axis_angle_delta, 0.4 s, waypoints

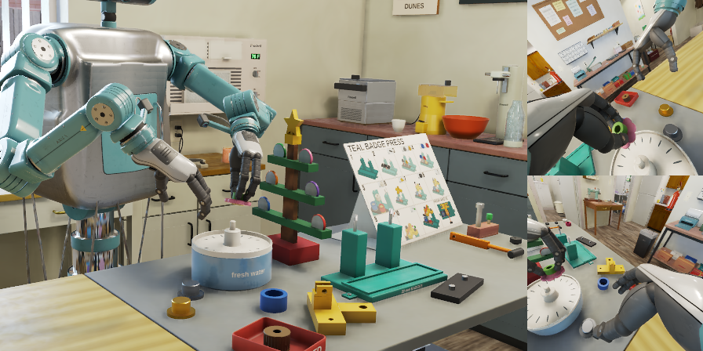R 524 -289 202, -16 46 -87, 99 8 -14, 74, tips 15 2 125, 22 91 126, 4 91 125. L 530 -116 192, 1 -31 -95, -83 52 -18, 19, tips 15 -29 124, 22 -62 125, 4 -63 125. Base. Camera 1276 -1241 488, -51 84 -19, 85 53 3

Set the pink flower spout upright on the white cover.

right position: -2.5 -0.1 1.3; rotation: 0.80 0.40 -0.45 25.0; gripper: 7.4; thumb: 0.0 0.0 0.0; index: 0.0 0.0 0.0; middle: 0.0 0.0 0.0
left position: -3.1 -4.6 2.2; rotation: -0.97 -0.08 -0.24 24.9; gripper: 0.4; thumb: 0.1 -1.0 -0.3; index: -0.1 0.6 -0.2; middle: 0.0 0.4 -0.1
base: 0.0 0.0 0.0
